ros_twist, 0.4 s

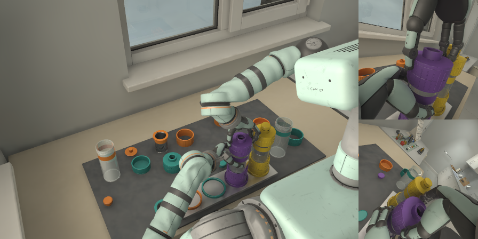R 370 -38 197, 0 0 -100, -14 -99 0, 61, tips 13 3 105, 18 80 107, 4 75 105. L 370 -38 124, -30 -78 -56, -93 36 -1, 52, tips 12 -8 104, 18 -71 105, 3 -73 105. Base. Camera -180 427 886, 69 -33 -65, -45 -89 -3

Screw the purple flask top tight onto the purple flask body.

right_twist: {linear: {x: -0.003, y: 0.000, z: 0.000}, angular: {x: -0.01, y: 0.00, z: -0.03}}
right_gripper: {position: 0.065}
right_thumb: {thumb_x: -0.006, thumb_y: -0.062, thumb_z: 0.005}
right_index: {index_x: 0.002, index_y: 0.023, index_z: -0.003}
right_middle: {middle_x: 0.000, middle_y: 0.025, middle_z: 0.003}
left_twist: {linear: {x: 0.000, y: -0.001, z: 0.000}, angular: {x: 0.00, y: 0.00, z: 0.00}}
left_gripper: {position: 0.037}
left_thumb: {thumb_x: 0.000, thumb_y: 0.000, thumb_z: 0.000}
left_index: {index_x: 0.000, index_y: 0.000, index_z: 0.000}
left_middle: {middle_x: 0.000, middle_y: 0.000, middle_z: 0.000}
cmd_vel: {linear: {x: 0.000, y: 0.000}, angular: {z: 0.000}}
